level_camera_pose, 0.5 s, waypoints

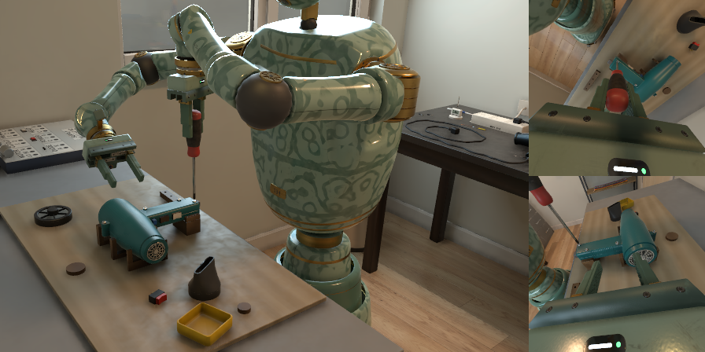R -294 466 1114, 56 42 -71, -78 -1 -62, 56. L -139 337 1088, 0 100 0, -46 0 -89, 29. Base. Camera 586, 1 37 93, 100 -4 0
R426617529556542429422499438056 L465584522500600500454500411029 B500500500

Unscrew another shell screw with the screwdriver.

R426616529 L465586522500600500405500470001
